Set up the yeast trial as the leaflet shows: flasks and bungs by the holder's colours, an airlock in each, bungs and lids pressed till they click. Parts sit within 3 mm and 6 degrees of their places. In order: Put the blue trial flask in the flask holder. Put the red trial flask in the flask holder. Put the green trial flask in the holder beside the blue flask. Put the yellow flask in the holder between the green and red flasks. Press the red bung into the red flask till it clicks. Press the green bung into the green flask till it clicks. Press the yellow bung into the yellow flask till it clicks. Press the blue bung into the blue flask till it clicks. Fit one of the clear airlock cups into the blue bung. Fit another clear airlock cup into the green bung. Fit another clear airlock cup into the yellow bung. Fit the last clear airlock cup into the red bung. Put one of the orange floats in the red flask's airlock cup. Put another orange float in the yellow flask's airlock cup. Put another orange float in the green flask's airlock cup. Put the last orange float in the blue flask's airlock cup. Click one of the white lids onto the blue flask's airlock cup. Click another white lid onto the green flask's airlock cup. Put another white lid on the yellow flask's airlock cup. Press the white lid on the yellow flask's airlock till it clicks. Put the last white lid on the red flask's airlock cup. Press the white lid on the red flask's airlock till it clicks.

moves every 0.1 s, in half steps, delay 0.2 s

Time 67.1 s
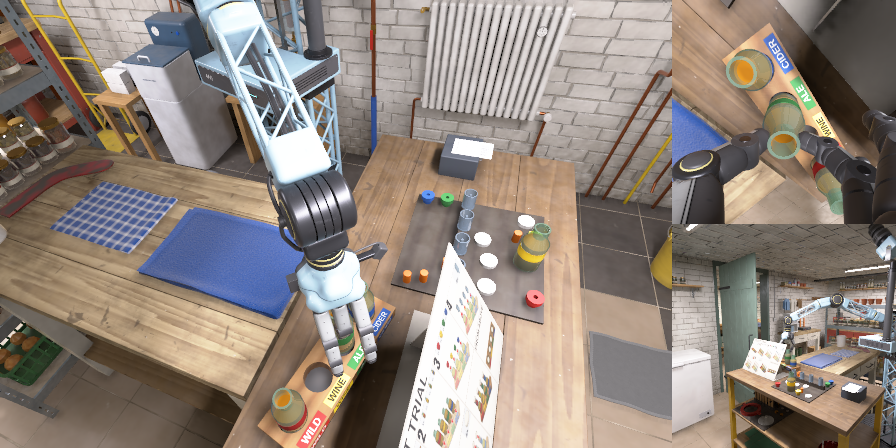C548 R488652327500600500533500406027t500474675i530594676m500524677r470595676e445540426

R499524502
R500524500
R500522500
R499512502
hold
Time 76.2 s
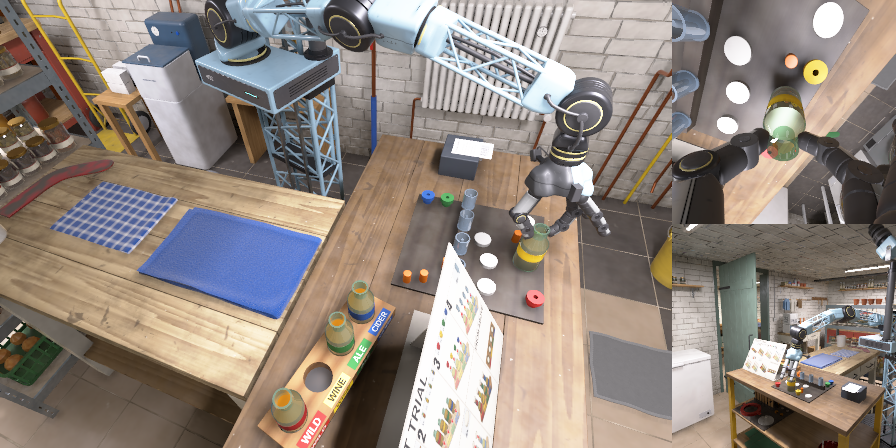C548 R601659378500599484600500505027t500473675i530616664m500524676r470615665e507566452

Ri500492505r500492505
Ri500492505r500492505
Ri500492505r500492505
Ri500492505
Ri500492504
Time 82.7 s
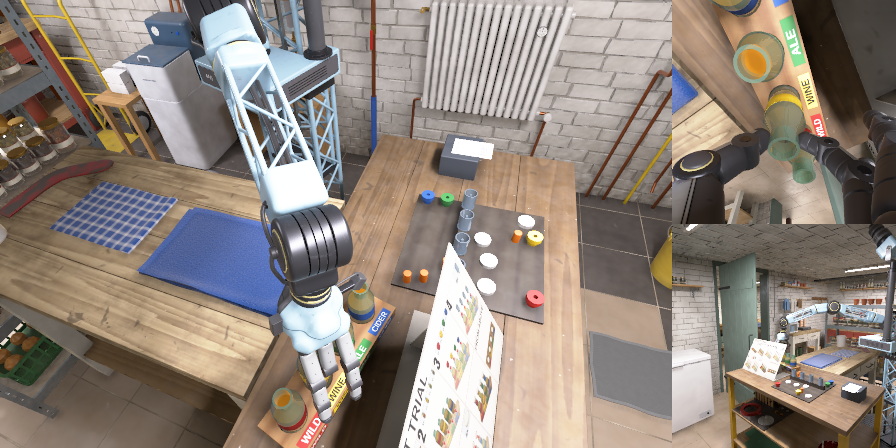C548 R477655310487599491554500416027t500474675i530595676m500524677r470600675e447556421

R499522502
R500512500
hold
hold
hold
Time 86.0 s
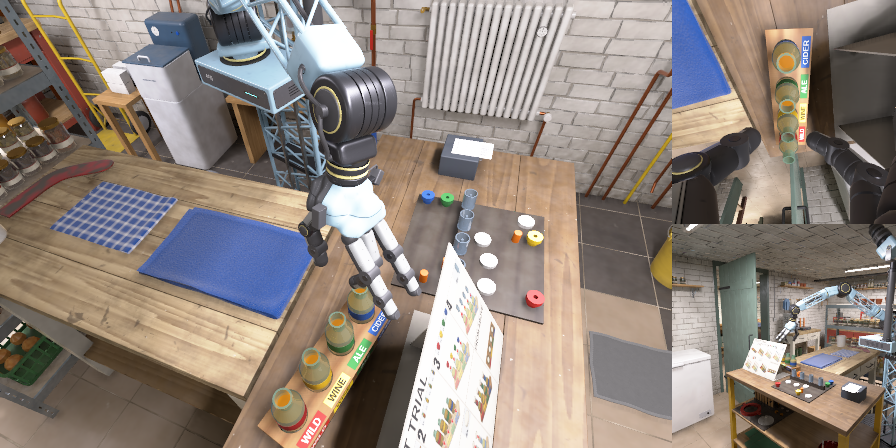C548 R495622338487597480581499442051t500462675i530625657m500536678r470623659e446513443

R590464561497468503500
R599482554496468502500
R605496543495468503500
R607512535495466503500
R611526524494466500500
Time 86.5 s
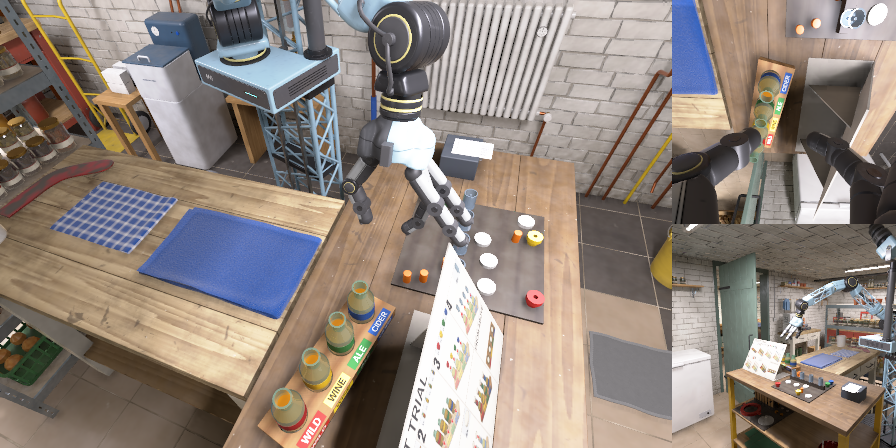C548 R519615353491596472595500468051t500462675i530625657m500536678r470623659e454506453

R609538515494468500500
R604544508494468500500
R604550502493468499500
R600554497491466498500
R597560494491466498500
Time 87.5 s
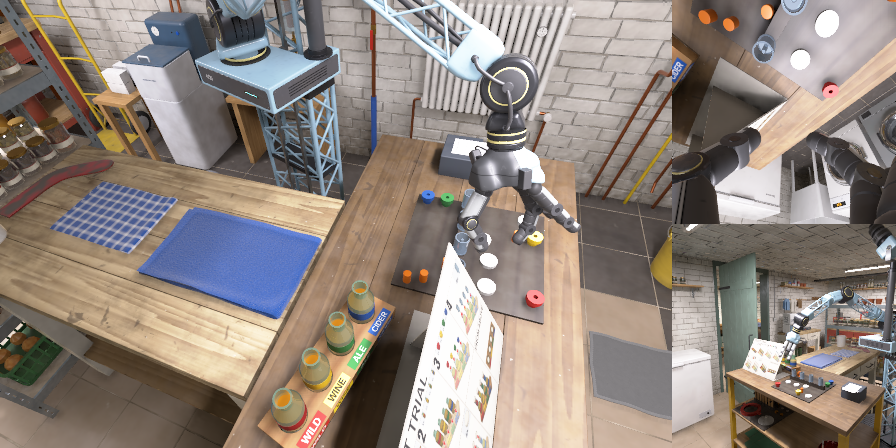C548 R572641355510592462597500525051t500462675i530625657m500536678r470623659e479533444

R581582486
R574588485
R561592487
R546590490
R524572494
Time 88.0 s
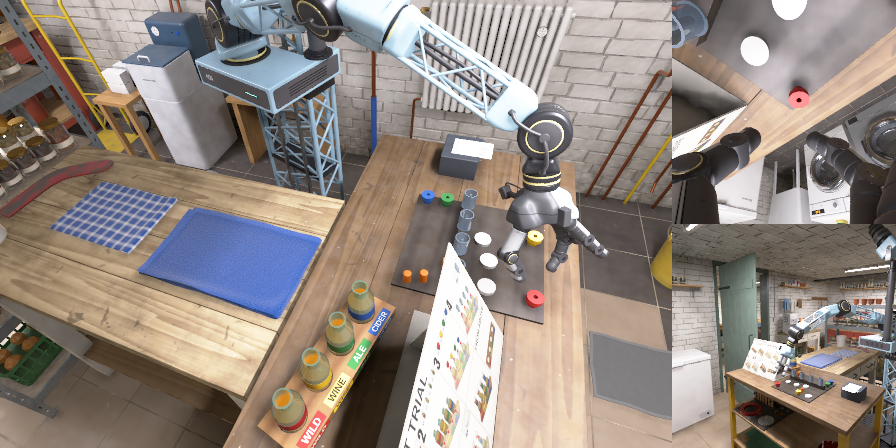C548 R593663351511592462596500530051t500462675i530625657m500536678r470623659e496563443

R507548498
R496518502
R492500506498498499500
hold
hold
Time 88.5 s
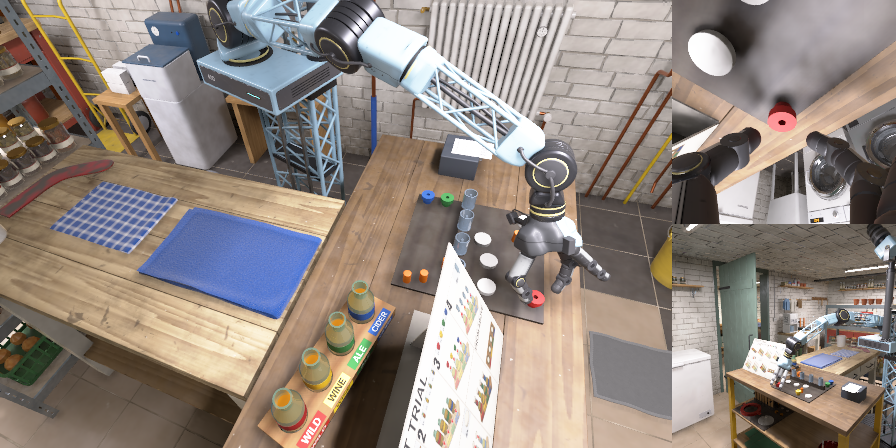C548 R597676350512592461595501530051t500462675i530625657m500536678r470623659e499570444

hold
hold
R495500506
R495502506
R498506506
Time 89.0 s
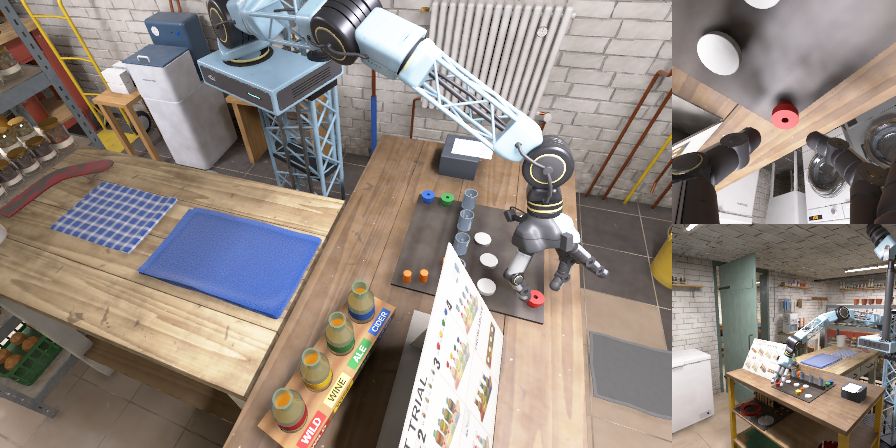C548 R596674351512591461595500530051t500462675i530625657m500536678r470623659e498567443

hold
hold
hold
R503506497
R499502502
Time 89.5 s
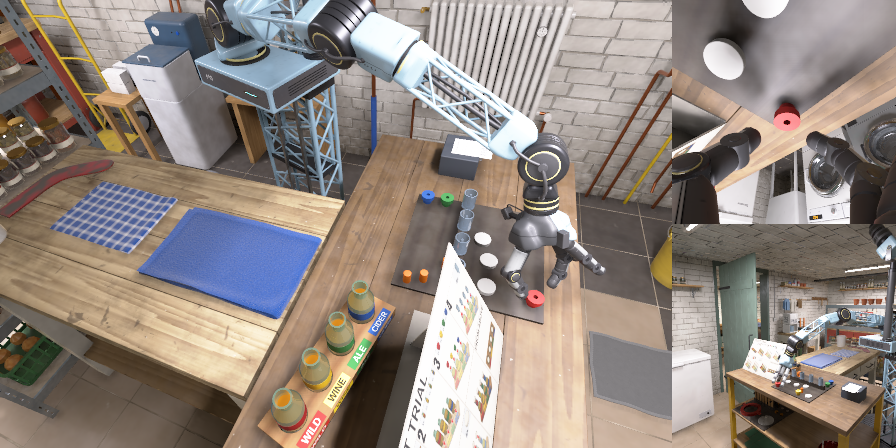C548 R595674351512591461595500530051t500462675i530625657m500536678r470623659e499572444

R497506503
R496516505
R496522505
R496522505e507546498
R496520505
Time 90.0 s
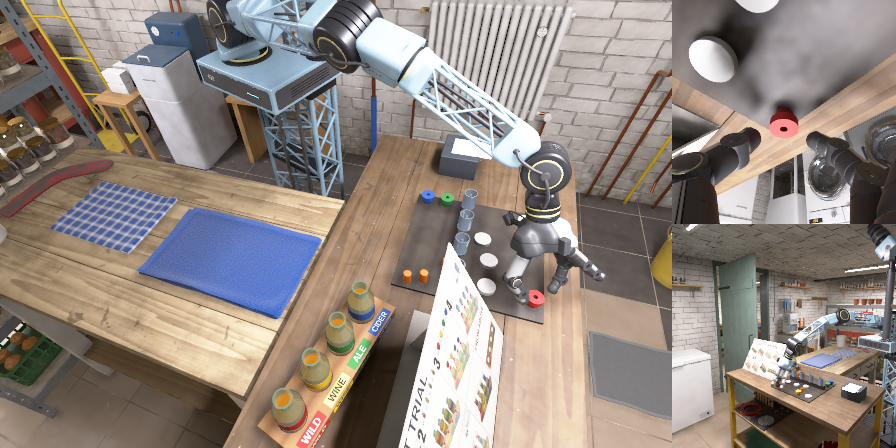C548 R596679351512591461595500530051t500462675i530625657m500536678r470623659e499573443

R495516503
R496508502
hold
hold
Rt500502500m500498500r500502498
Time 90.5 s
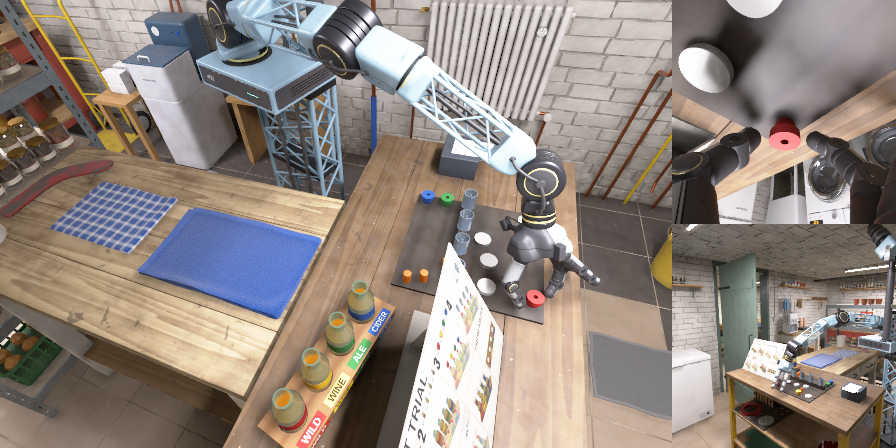C548 R596682351512591461595500530051t500462675i530625657m500536678r470623659e499576443

Rt500505500m500494500
Rt500509500m500491500
Rt500511500m500489500
R502502501t500511500m500489500
Rt500501500m500497499
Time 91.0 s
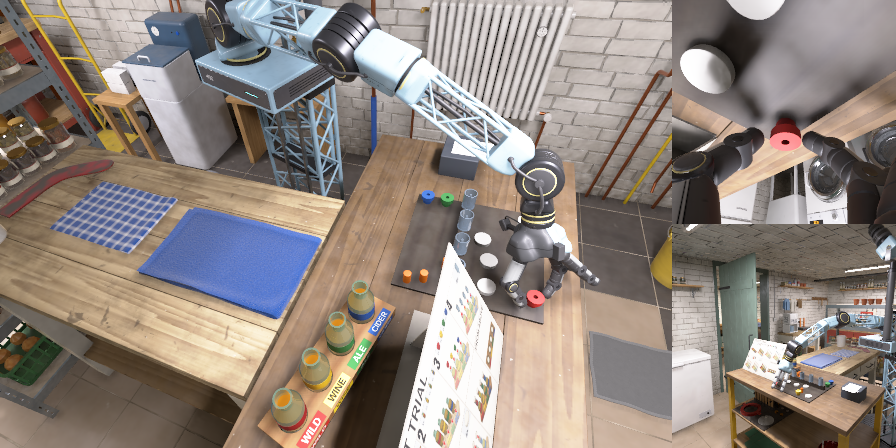C548 R596682351512591461595500530036t500469675i530625657m500528678r470622659e500578443

Rt500509497i500497502m500484494r500500499
Rt500518493i500494505m500470487r500497503
Rt500525490i500493506m500463482r500493505
Ri500492506m500465483r500493505
Rt500525490i500492506m500464483r500492506
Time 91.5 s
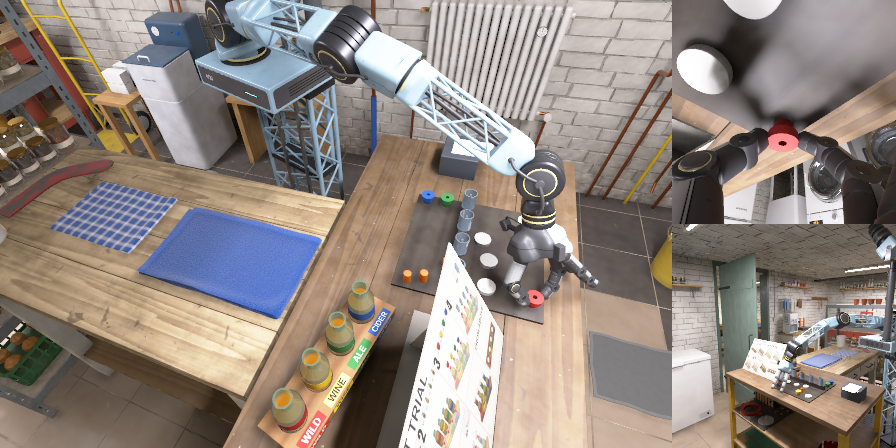C548 R596683351512591461595500530027t500472675i530620661m500523677r470618663e500579443

Ri500492506r500492505
Ri500492505r500492505
Ri500492505r500494504
Ri500492505r500493504
Ri500492505
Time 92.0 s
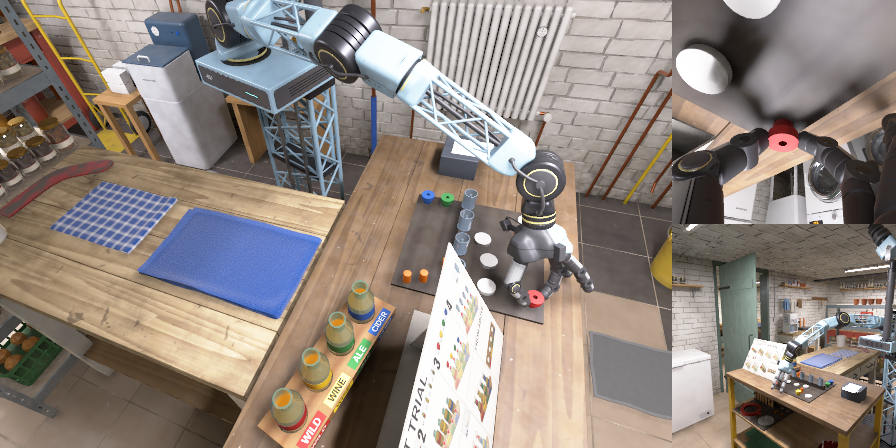C548 R596683351512591461595500530027t500473675i530608670m500523677r470606671e500578443

Ri500492504r500497502
R500498500r500497501
R500498497
R501498498i500496502r500499500
Rr500497501
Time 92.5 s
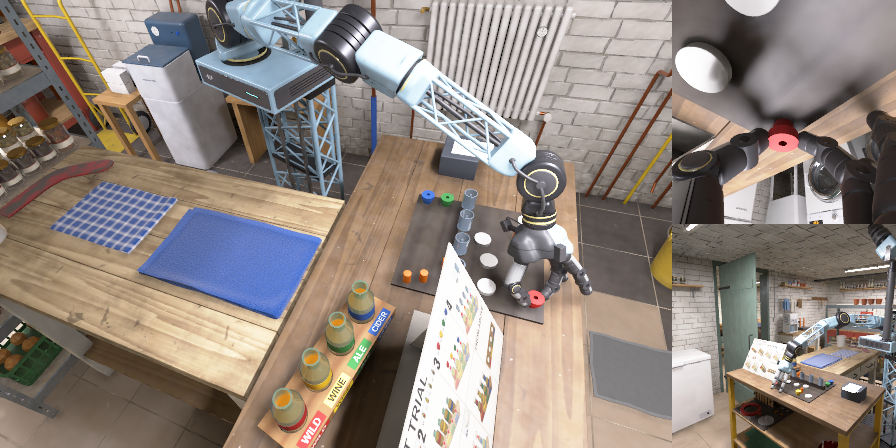C548 R596683350512591461595500530027t500473675i530598675m500523677r470599675e500579443

Ri500497501r500496502
hold
R496496502
R495480503
R488462505
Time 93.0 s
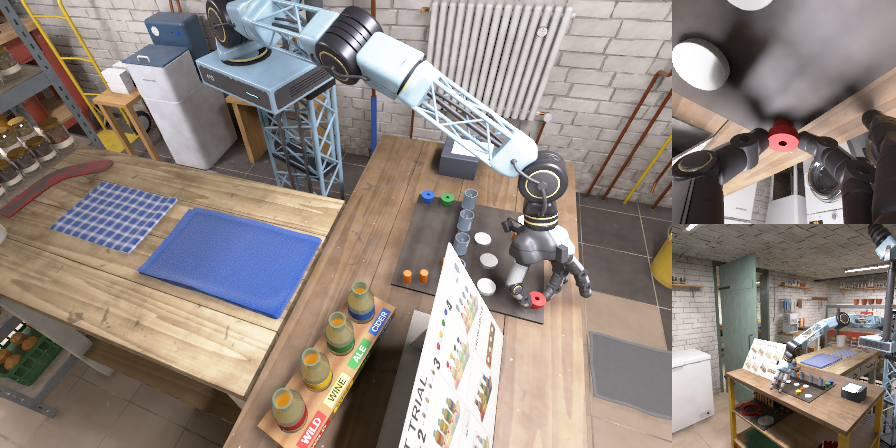C548 R597683350512591461595500530027t500473675i530594676m500523677r470595676e500579443

R467444511e469440487
R442438518e450414481
R421436524
R409438529
R402442531
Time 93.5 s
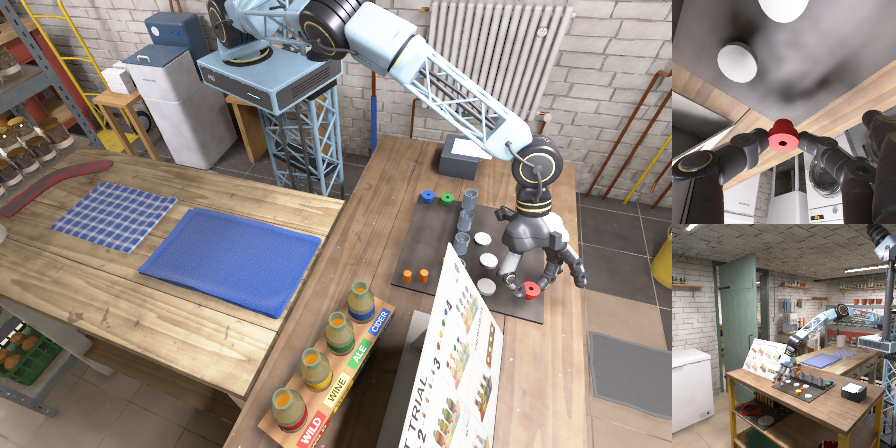C548 R587671352512591461595500530027t500473675i530594676m500523677r470595676e490556441

R396446529
R394452525
R396458519
R400466514
R403472509
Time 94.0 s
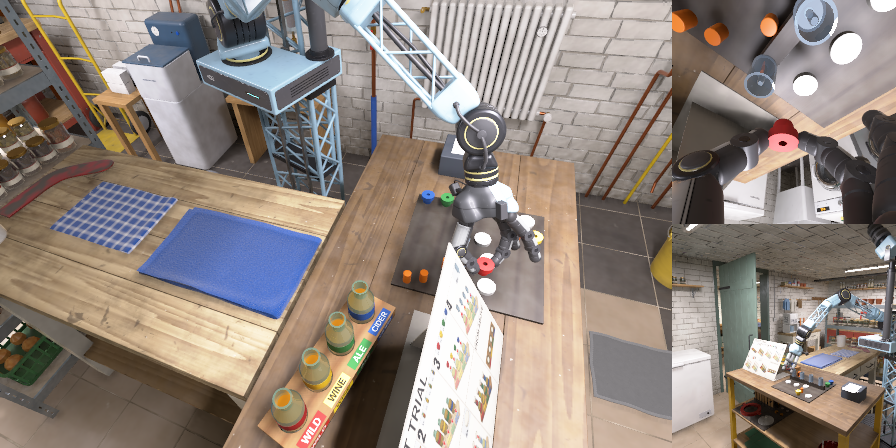C548 R560656360513591460595500531027t500473675i530594676m500523677r470595676e472529443

R403476506
R394470506502502501500
R387464505502510501500
R385466501502520501500
R392470491502528501500e457464516
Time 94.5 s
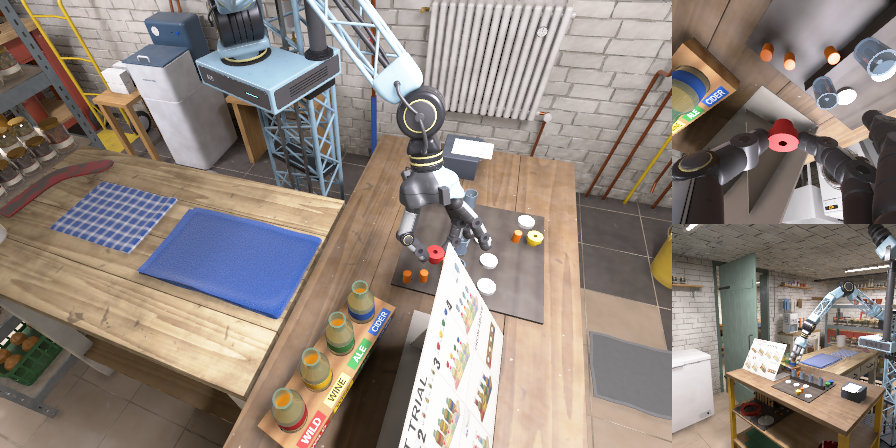C548 R534649361512591460596500528027t500473675i530594676m500523677r470595676e456512448

R398478481502530501500
R397482469502532501500
R395480462500532500500
R403482450500532500500
R409490437502532501500
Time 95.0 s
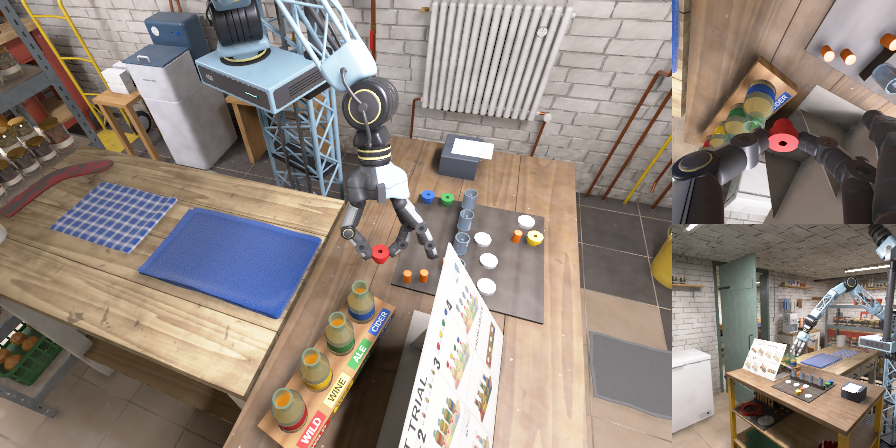C548 R506642356502591459600499502027t500473675i530594676m500523677r470595676e446505451

R418494427502532501500
R425494419499532502500
R433496413499530502500
R438502407500530500500
R445504402500530500500
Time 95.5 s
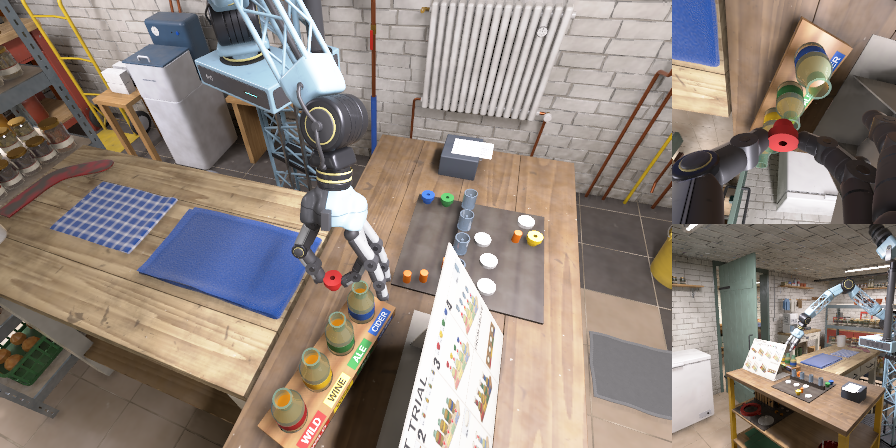C548 R485640336490591461597500474027t500473675i530594676m500523677r470595676e442511444

R452504400499532502500
R457502400499530502500
R458504398497530500500
R462506406497528500500
R470506419497524500500
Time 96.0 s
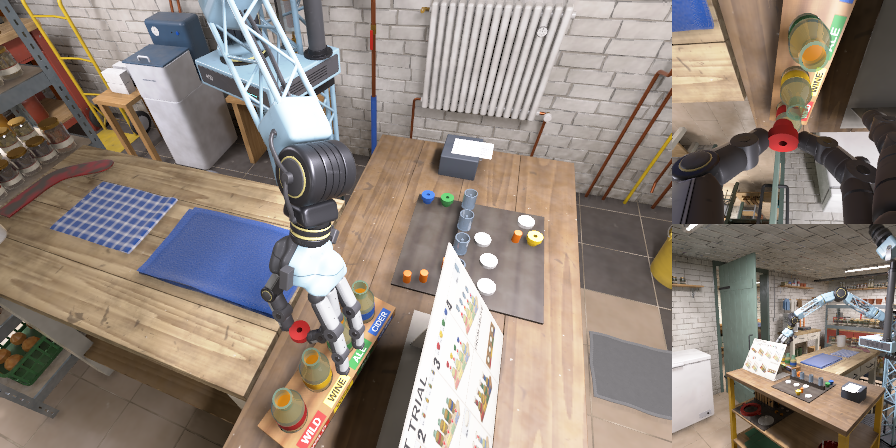C548 R472642310479592466586500449027t500473675i530594676m500523677r470595676e442531430

R476504429497520503500
R482508447497514503500
R488512465497510500500
R495508485
hold
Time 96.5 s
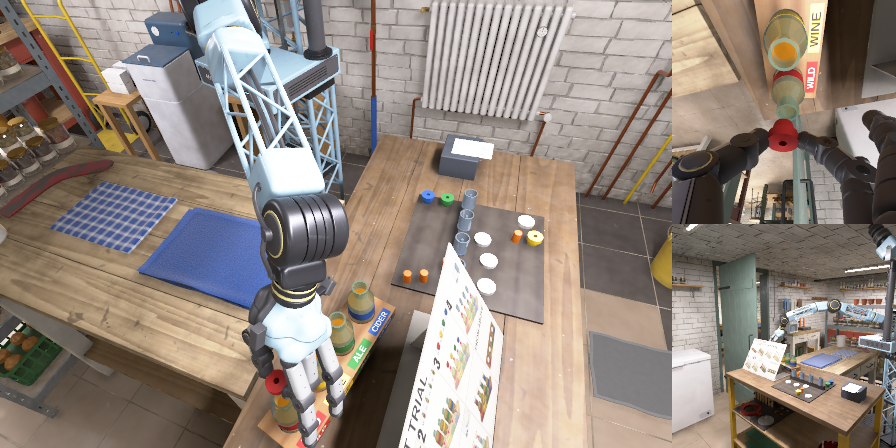C548 R466644294474592470576500435027t500473675i530594676m500523677r470595676e446554421

hold
hold
R500498500
R500506500
R502518501
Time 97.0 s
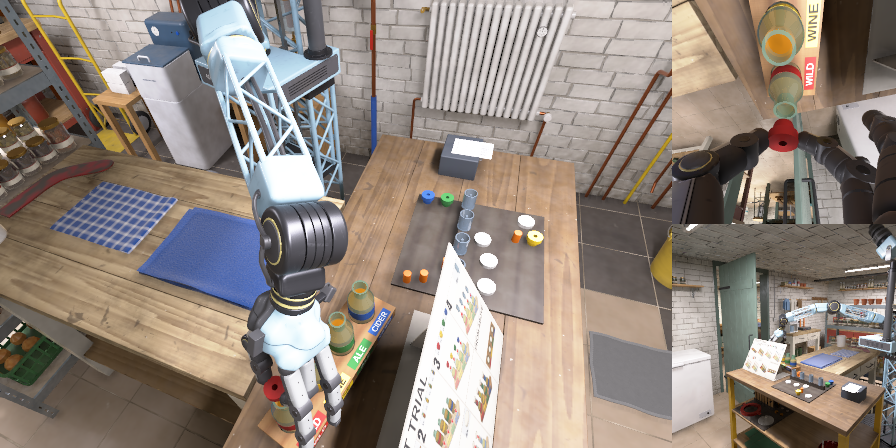C548 R466644293473591469576500434027t500473675i530594676m500523677r470595676e446555421

R502526501
R503524500
R502522501
R499520502t500525490m500465484
R497518500
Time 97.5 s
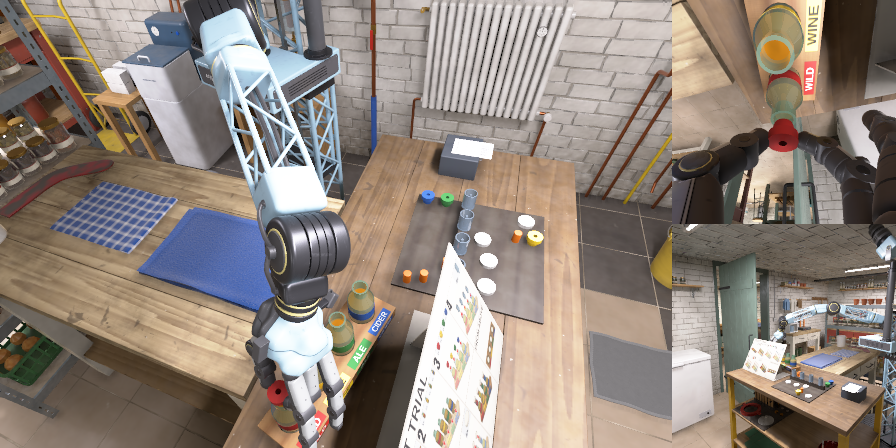C548 R467650293473591469576500434027t500473675i530594676m500523677r470595676e447558420

R497518500
R499520502
R499520502
R498518499
R498524499
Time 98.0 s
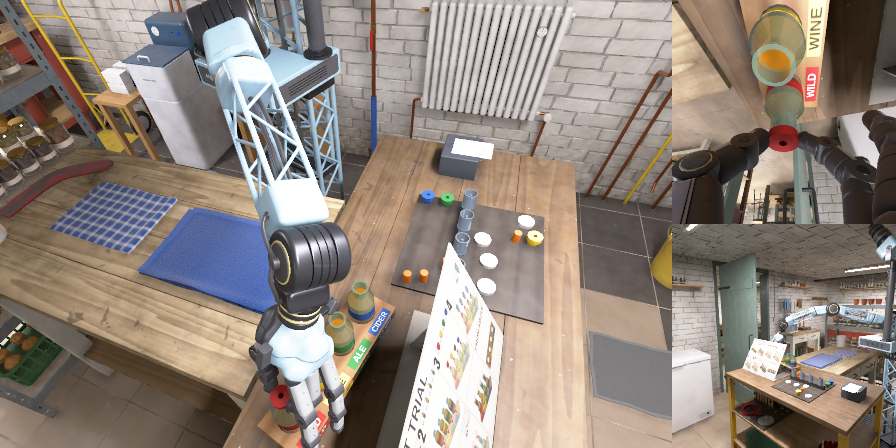C548 R466654293473591469575500434027t500473675i530594676m500523677r470595676e447560420

R498526499
R497526500t500524491m500463483
hold
hold
R498514499
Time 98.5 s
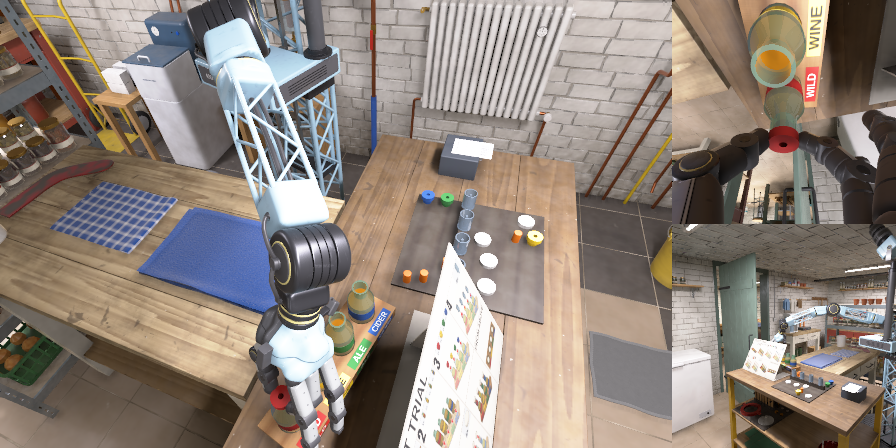C548 R466655293473591468576499435026t500473674i530594676m500523677r470595676e447560420

R498504499
R497494500
R497488503498500499500
R497488503498500499500
hold
hold
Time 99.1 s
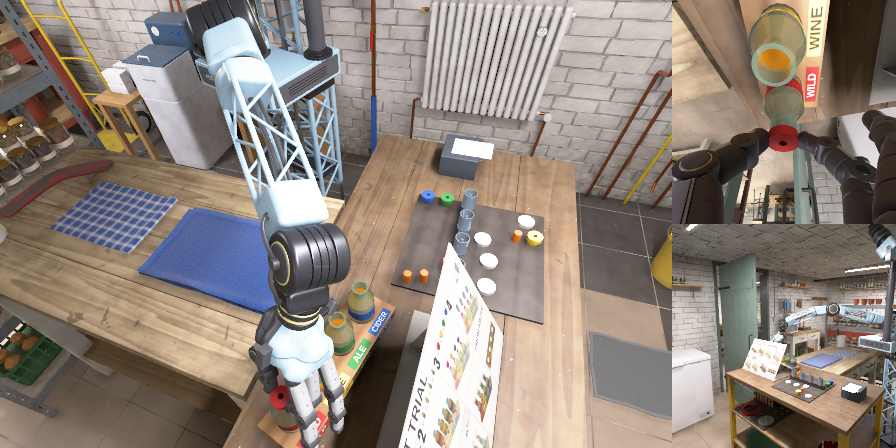C548 R466654293474591468576499435027t500473675i530594676m500523677r470595676e447558420

hold
hold
hold
R502496501
R502498501
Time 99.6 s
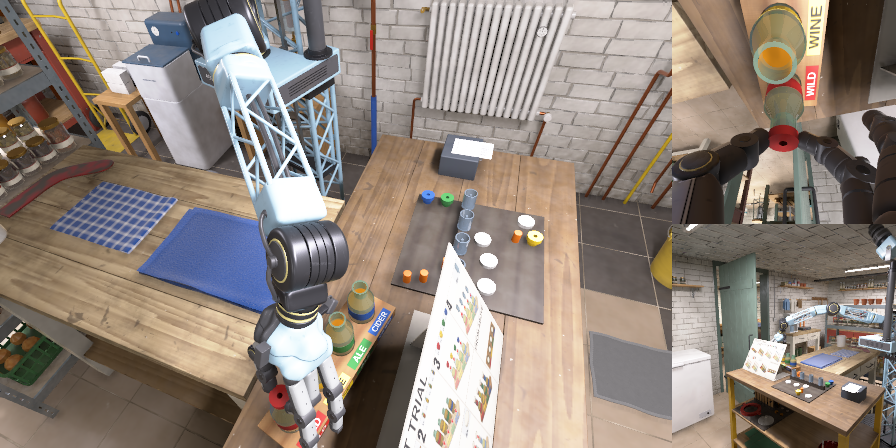C548 R466654293474591469576499435027t500473675i530594676m500523677r470595676e447558420

R500500503
R500502503t500519494m500471488
Rt500506498m500490497
Rt500499500m500500501
R499496502m500501500
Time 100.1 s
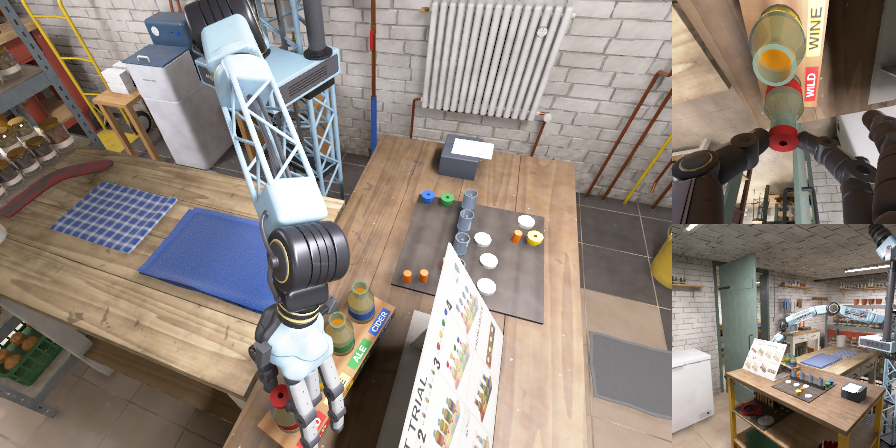C548 R466654293474591469576499435027t500473675i530594676m500523677r470595676e447559420

hold
Rt500500499m500500499
Rt500497499m500502499
Rt500492500i500510495m500508499r500510495
Rt500490501i500517491m500509500r500517491
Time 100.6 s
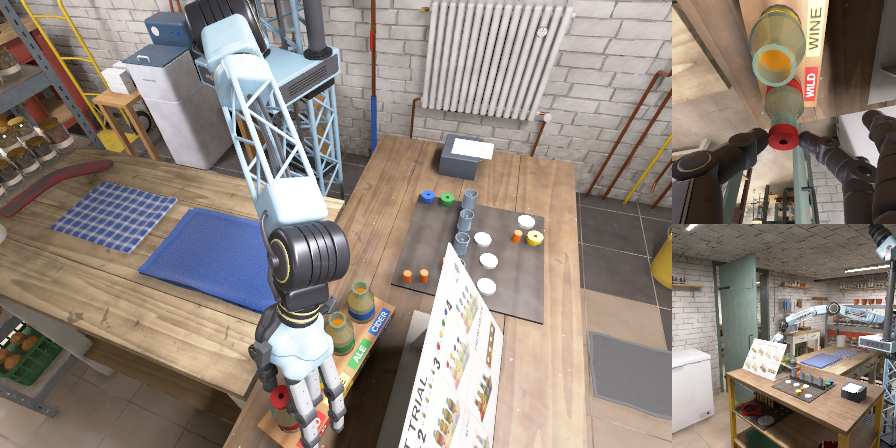C548 R466654293474591468576499435032t500471675i530594676m500526678r470595676e447558420

Rt500494501i500517491m500507501r500522486
Rt500498501i500516490m500503501r500519487
Ri500514490r500511491
Ri500512491r500508493
hold
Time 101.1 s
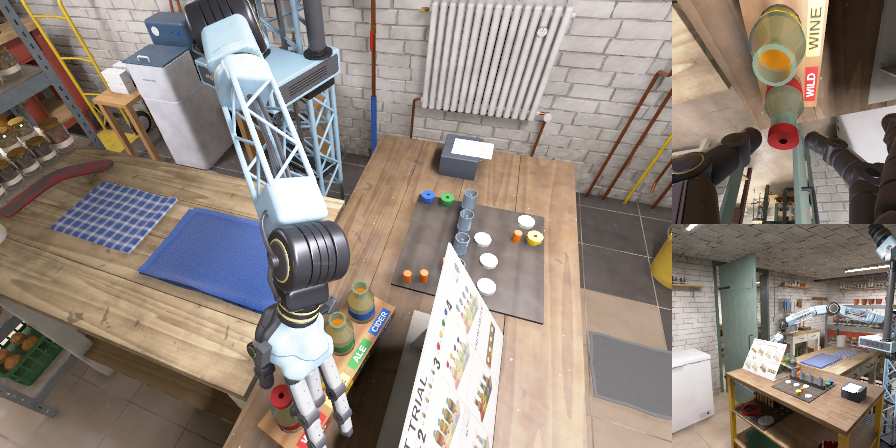C548 R466654293474591468576499435048t500463676i530614665m500535678r470618662e447558420

Rr500504497
Ri500501499
hold
hold
R502500501i500502498
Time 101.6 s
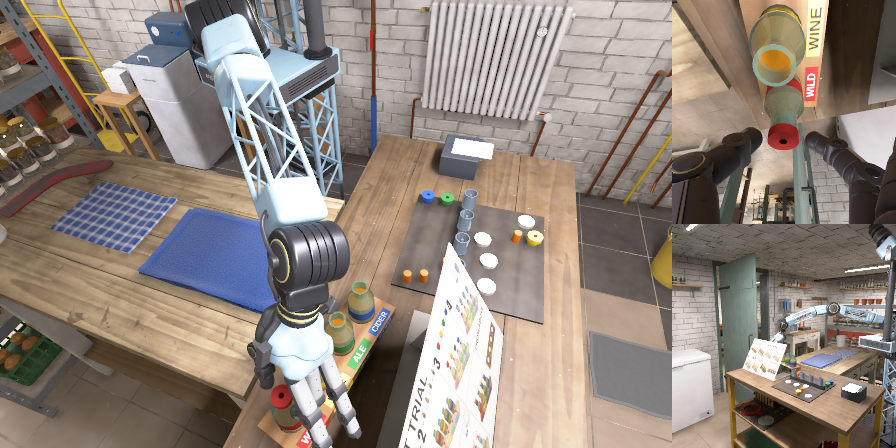C548 R466654293474591468576499435048t500463676i530623658m500535678r470625657e447558420

hold
hold
hold
R497480500t500498500m500501500
R500466506500502500500
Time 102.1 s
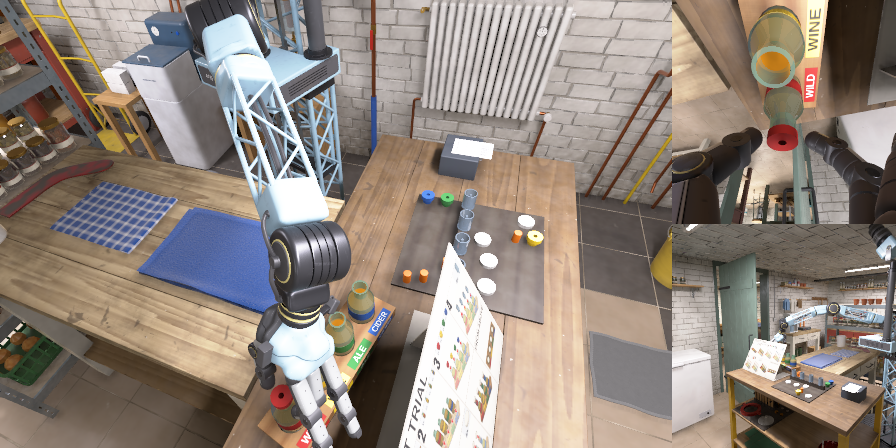C548 R467654293474591468576499435048t500463676i530623659m500535678r470625657e447558420

R515464532503512497500e502466510
R534480561505522494500m500501500e510454516
R547488583505530494500e520444523
R554492597508534494500
R556494601508536494500
